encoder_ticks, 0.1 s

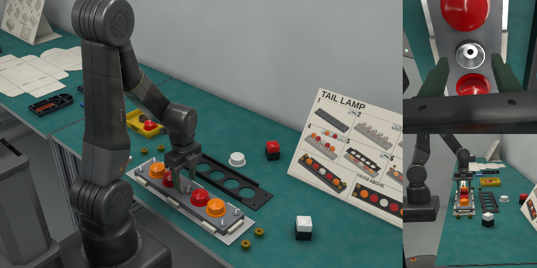R joints -12 20 124 0 36 -77, 340 -5 69, 0 0 -100, 100 -1 0, 54. Torso joints 410. Base. Camera -335 -735 902, 60 58 -55, 69 -73 -2
1909,2274,3457,2051,2458,1169,54,410,0,0,2048

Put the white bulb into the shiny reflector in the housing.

1857,2234,3442,2050,2512,1222,49,410,0,0,2048
